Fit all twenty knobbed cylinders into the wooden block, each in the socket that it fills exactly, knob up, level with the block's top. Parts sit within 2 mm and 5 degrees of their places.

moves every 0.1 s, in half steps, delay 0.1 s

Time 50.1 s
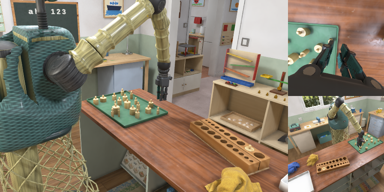C521 R532648633500600500543500410023e512500560

R483550522e489514530
R496558510e496518523
R500550503e498512514
R502532501500500500500
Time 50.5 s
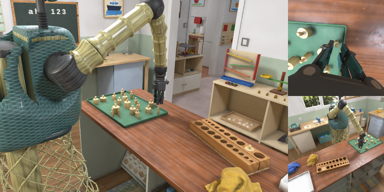C521 R530658635500600500543500410023e512505566

R502516501
hold
hold
hold
R503510500
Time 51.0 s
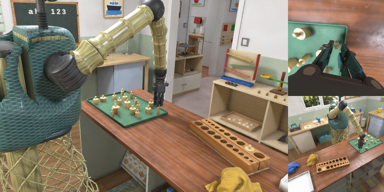C521 R530660635500600500543500410023e513508568

R504518498
R503528500
R503532503
R502530501
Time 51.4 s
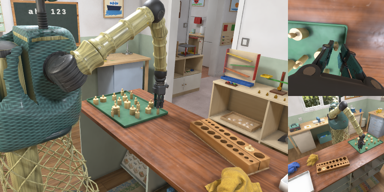C521 R530665635500600500543500410023e513511569

R502522501
hold
hold
hold
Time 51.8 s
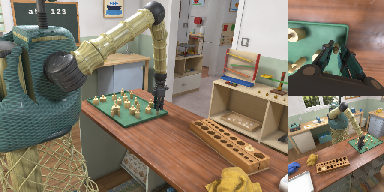C521 R530667635500600500543500410023e514513570

hold
R500504503500500500477
hold
hold
R503504503
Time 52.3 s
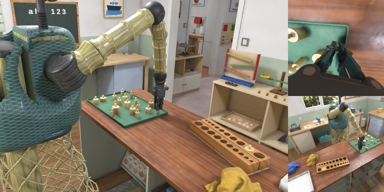C521 R530667635500600500543500410007e513513570

R503496503
R503480500
R509460489
R520444475
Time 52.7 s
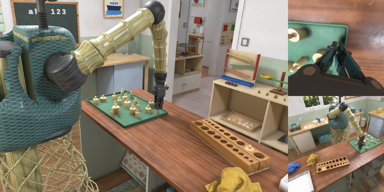C521 R530664635500600500543500410006e513509568

R535442454e505438427
R549450434e514444414
R557462422e517452411
R560474419
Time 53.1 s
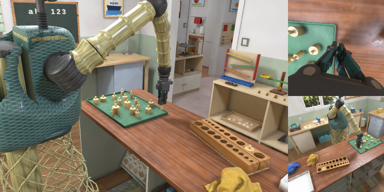C521 R539651622500600501543501410006e517500551

R560484417
R561490415
R562494414e518478415
R565498413
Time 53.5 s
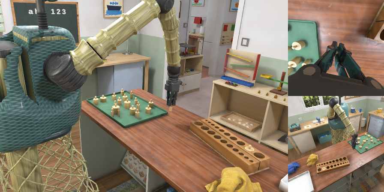C521 R550647606500600501543501410006e521497539

R562500416
R562502416
R561502415e511492414
R561504415
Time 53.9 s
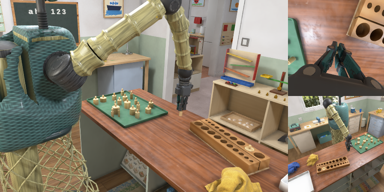C521 R566647584500600501543501410006e529499517

R565504413
R562502416
R561504415e506500415
R561504415
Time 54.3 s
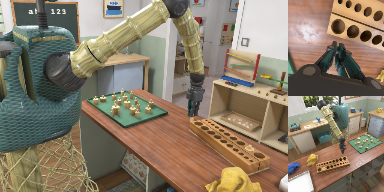C521 R579647564500600501543501410006e532502500

R564504415
R564504415500500500500
R562502416e497510418
R562502416e496512419
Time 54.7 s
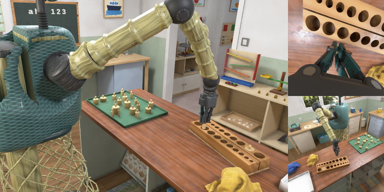C521 R593647544500600501543501410006e534506484

R562504414e494512425
R564504415e494514428
R562504416e493516432
R562504416e493518435
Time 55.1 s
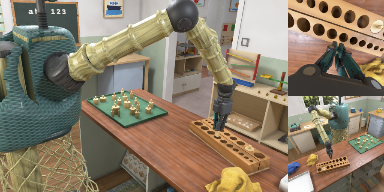C521 R607647525500600501543501410006e536513471

R564504415
R564504415
R560506419
R552508428e494522449
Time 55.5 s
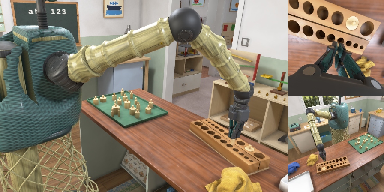C521 R620647505499600501543501410006e537521461

R543508442
R535514457
R523518477
R510522495
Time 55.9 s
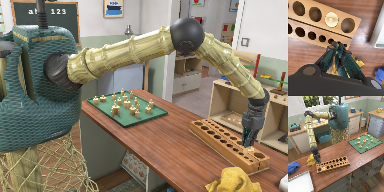C521 R629649492500600501543501410006e538527457

R500518503500500500500
hold
hold
hold
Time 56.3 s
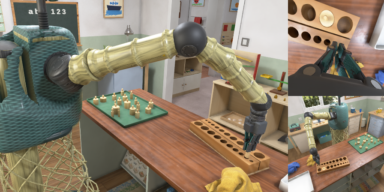C521 R629653491499600501543501410006e538527458

hold
R500500506
hold
R500498506
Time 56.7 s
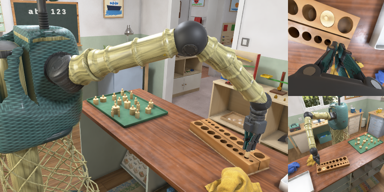C521 R629652492500600501543501410006e538526458

hold
R500502503
hold
hold
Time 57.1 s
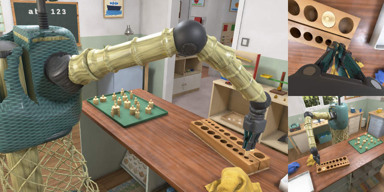C521 R629651493500600501543501410006e538526458

hold
R503506500
R504508498
R504510498
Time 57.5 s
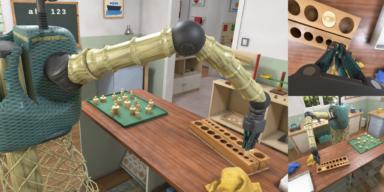C521 R628652493500600501543501410006e538527458

R503512500
R503514500
R502510501
R502508504
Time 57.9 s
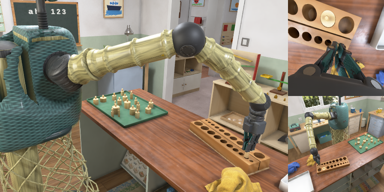C521 R629654492499600501543501410006e539529458

R500506506498500499500
R499508507
R499508507
R500510506
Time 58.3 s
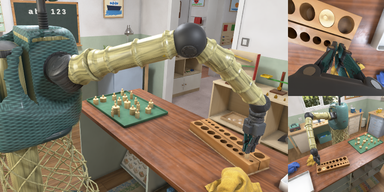C521 R629655492500600500543500410006e539529459

R499512504
R499512504
R500512503
R502510504499500502500
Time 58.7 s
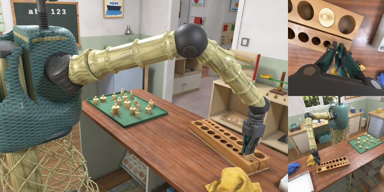C521 R629657492500600500543500410006e540529460

R502512504
R500512503
R500512503
R500512503
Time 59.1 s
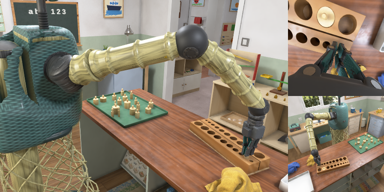C521 R629660492500600499543499410006e541530461

R500514503
R502514501500500500500
R502512501
R502508501
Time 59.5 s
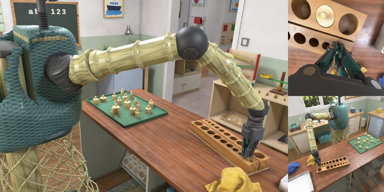C521 R629662492500600499543499410006e541532461

hold
hold
R502504501500500500517
hold
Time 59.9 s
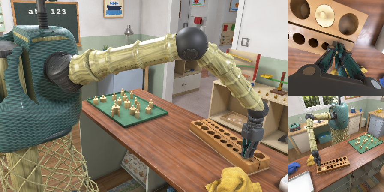C521 R629662492500600499543499410007e541532461

hold
hold
hold
hold
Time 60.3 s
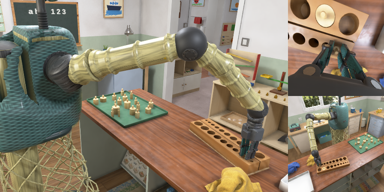C521 R629662492500600499543499410023e541533461

hold
hold
R504504498
R504504498
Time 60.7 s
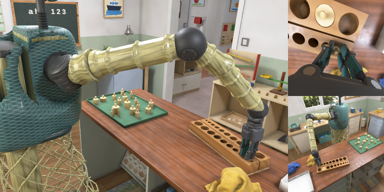C521 R629662492500600499543499410023e542533461

hold
hold
hold
R502484504
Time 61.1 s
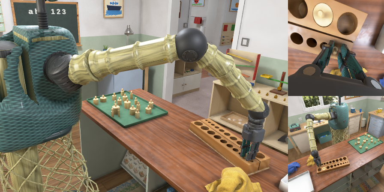C521 R629663491500600499543500410023e542533461

R502466504
R498444506
R494434510
R482444527e473452479
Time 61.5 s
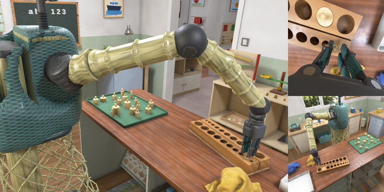C521 R629654492500600500543500410023e538525459

R469468545e478460489
R454486568497500500500e483460504
R440496583
R434500591
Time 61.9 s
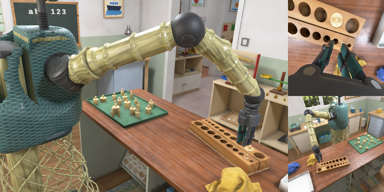C521 R623647500500600499543499410023e536519462

R431500591
R434500591e487466521
R436502588e487470521
R438504586e488470529
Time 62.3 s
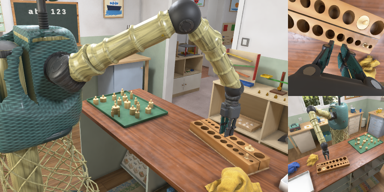C521 R606647523501600498543498410023e534509476

R439506585e485466535
R442508582
R439506582
R435502589
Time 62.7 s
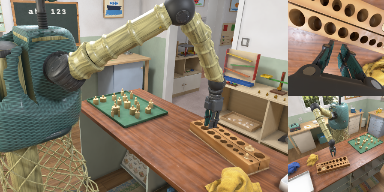C521 R593647539500600499543499410023e534505486

R433500592e480464554
R433500592e480468554
R436502588e476468558
R438506586e472468563
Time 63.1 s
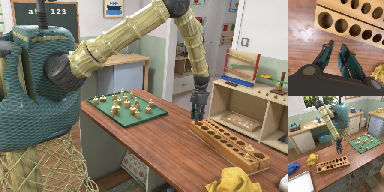C521 R576647562500600499543499410023e530498506

R436504588e470470564
R435502589e470472564
R435502589e467474565
R436504588e466476566
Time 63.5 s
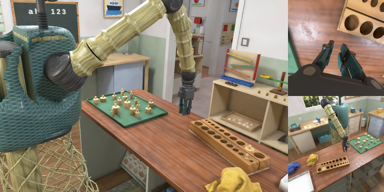C521 R562647581500600499543499410023e525495523

R436504588e463478566
R435502589e462478565
R435502589e459480565
R437502591e458484564
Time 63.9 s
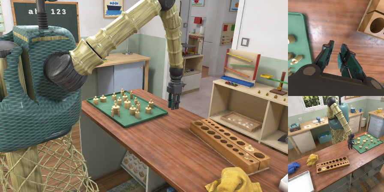C521 R547647601500600499543499410023e518494540

R436504588500500500500e456486562
R436504588e453486563
R437504591e452488561
R437504591e453492560
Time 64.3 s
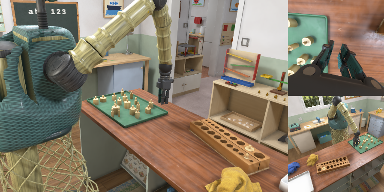C521 R532647620500600499543499410023e510495556

R435504589e451492559
R435504589e450494557
R435504589e448496556
R437502591e447498555
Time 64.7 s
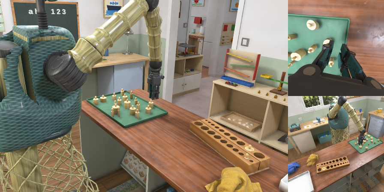C521 R517647640500600499543499410023e501498571

R437504591e447500552
R436504588e448502550
R436504588e447504549
R439504585e446504546
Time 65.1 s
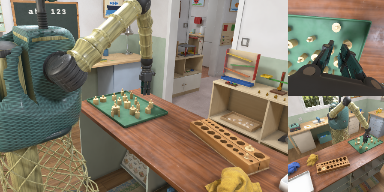C521 R503647659500600499543499410023e492502584

R447506576e452506540
R457516561e461508532
R469530545e469512529
R485546527e480514523
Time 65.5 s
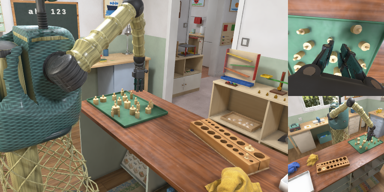C521 R491649674500600499543499410023e485509593

R495558512e498520514
R500550503e511516502
R502534501e511506496
R502516501501500498500e501492496
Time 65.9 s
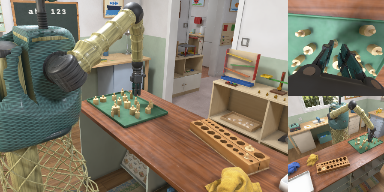C521 R489658677500600499543499410023e487515596

Re491482495
hold
hold
R502510504
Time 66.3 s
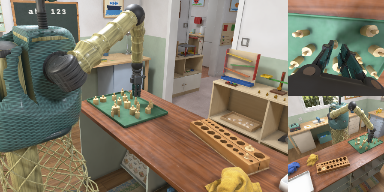C521 R489660677500600499543499410023e488517596

R499518507
R499528507
R500532506
R500528503
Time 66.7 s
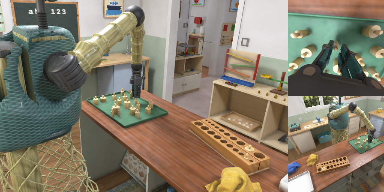C521 R489664677500600499543499410023e488520598

R502520501
R502512501
R502506501
hold
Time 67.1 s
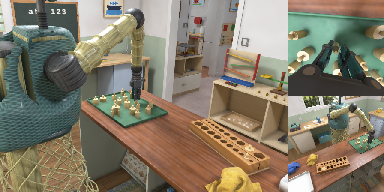C521 R489667677500600499543499410023e488522599

hold
hold
hold
R500504503
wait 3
R500502503500500500477
hold
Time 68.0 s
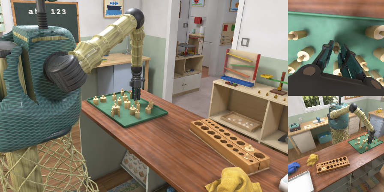C521 R489667678500600500543499410018e488522599

hold
hold
R503496500
R503480500
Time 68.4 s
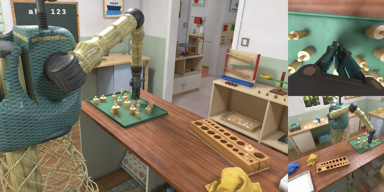C521 R489666677500600499543499410005e488521599

R509458492
R520440477
R537434458e517424441
R551442438
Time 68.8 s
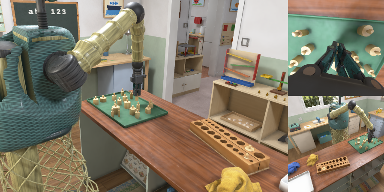C521 R493654672501600500543499410005e490511591

R560458425
R564472421
R567480418499500502500e535450424
R568488416e536458422
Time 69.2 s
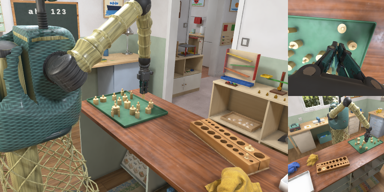C521 R505646657501600500543500410005e496502580

R568492416e529460427
R568496416e528464429
R567500418e528468429
R568502416e525470429
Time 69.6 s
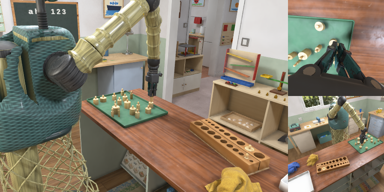C521 R521644635500600500543500410005e508497561

R568502416e523472428
R567504415e525476426
R568504416e523478425
R568502416e520480422
